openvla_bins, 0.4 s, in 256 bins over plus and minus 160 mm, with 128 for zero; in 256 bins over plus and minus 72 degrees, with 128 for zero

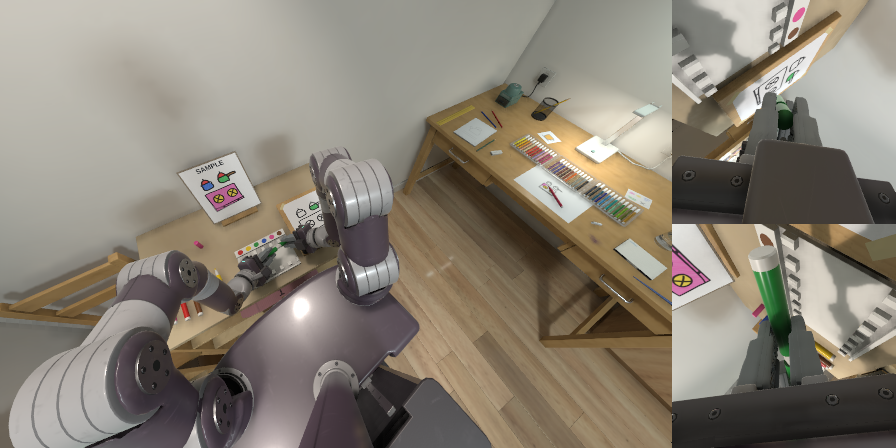R -186 66 845, -84 13 53, 37 85 37, 16. L -239 106 808, 27 -49 83, -36 -85 -38, 16. Base. Camera 859, 0 -48 -88

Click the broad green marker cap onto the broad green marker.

128 128 128 128 128 128 1 140 118 139 128 128 128 1 128 128 128
